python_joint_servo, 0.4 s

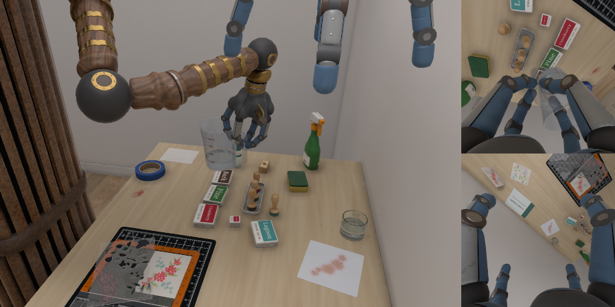R joints 52 102 -76 100 104 -101 -39, 673 -273 642, 0 0 -100, 0 100 0, 195, tips 0 -110 179, 109 0 179, 0 109 179, -109 0 179. L joints -69 57 101 119 -67 -98 16, 495 239 235, -17 10 -98, -37 -93 -3, 14, tips 0 16 178, 16 0 178, 0 -18 179, -44 0 178. Torso joints 660. Camera 653 -713 741, -18 85 -49, 98 20 0
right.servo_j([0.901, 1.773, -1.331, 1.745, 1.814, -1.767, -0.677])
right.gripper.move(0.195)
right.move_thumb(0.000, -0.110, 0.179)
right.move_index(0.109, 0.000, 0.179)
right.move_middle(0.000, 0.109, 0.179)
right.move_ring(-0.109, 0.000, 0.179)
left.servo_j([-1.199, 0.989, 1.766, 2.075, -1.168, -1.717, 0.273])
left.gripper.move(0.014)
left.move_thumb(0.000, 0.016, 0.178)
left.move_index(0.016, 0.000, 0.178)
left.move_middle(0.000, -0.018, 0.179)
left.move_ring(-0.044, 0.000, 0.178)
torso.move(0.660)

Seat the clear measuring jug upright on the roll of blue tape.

right.servo_j([0.901, 1.772, -1.332, 1.745, 1.812, -1.767, -0.679])
left.servo_j([-1.131, 1.046, 1.910, 2.236, -1.164, -1.682, 0.306])
left.gripper.move(0.000)
left.move_thumb(0.003, -0.005, 0.165)
left.move_index(-0.021, -0.003, 0.150)
left.move_middle(0.004, 0.020, 0.150)
left.move_ring(-0.013, -0.002, 0.164)
